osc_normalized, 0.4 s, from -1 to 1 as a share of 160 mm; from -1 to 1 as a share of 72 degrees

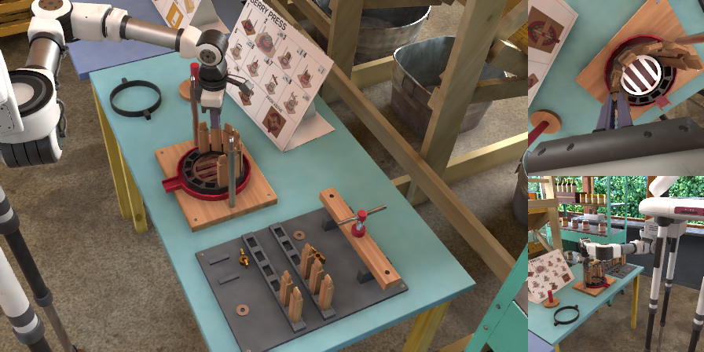R 668 155 136, 1 0 -100, -50 -87 0, 6. Base. Camera 276 -909 1135, 31 61 -73, 91 -42 3

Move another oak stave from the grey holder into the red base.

[0.003, -0.001, -0.089, 0.002, 0.000, 0.000, 1.00, 0.000, 0.000, 0.000]
